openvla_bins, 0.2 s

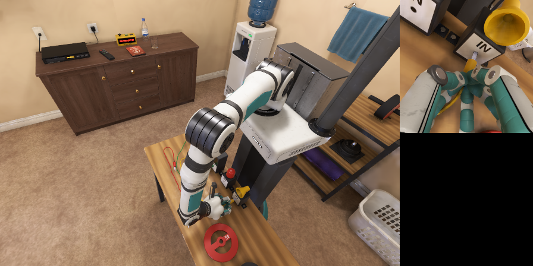R 127 337 904, 68 12 72, 29 86 -42, 3, tips 0 -8 143, 9 -3 144, 5 7 143, -6 10 145, -11 -5 145. Base. Camera 931, 6 -68 -73

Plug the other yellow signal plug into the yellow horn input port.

131 127 129 128 128 128 8 128 128 129 129 128 130 129 129 129 128 128 129 127 128 129 128 128 128
